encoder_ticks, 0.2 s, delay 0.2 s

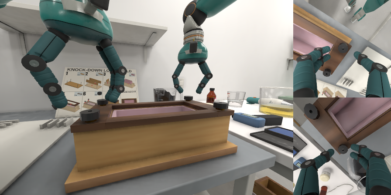R joints 136 46 -113 78 -53 75 150, 554 -100 152, -1 1 -100, 22 97 0, 40, tips 0 -29 146, 12 29 146, -12 28 146. L joints 101 62 -54 129 -75 100 -130, 351 129 152, 1 0 -100, -75 66 0, 60, tips 0 39 146, 12 -38 147, -12 -38 147. Torso joints 437. Base. Head 7 9. Camera 196 11 174, 98 11 -15, 12 -99 0
3590,2574,763,2939,1442,2899,3757,40,0,-29,146,12,29,146,-12,28,146,3195,2759,1430,3517,1200,3191,568,60,0,39,146,12,-38,147,-12,-38,147,437,0,0,2048,2124,2146

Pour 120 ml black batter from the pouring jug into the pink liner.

3592,2632,850,2945,1418,2938,3408,40,0,-29,145,12,28,146,-12,28,146,3200,2771,1475,3421,1050,3031,753,126,0,75,145,12,-70,148,-12,-70,148,436,0,0,2048,2122,2146
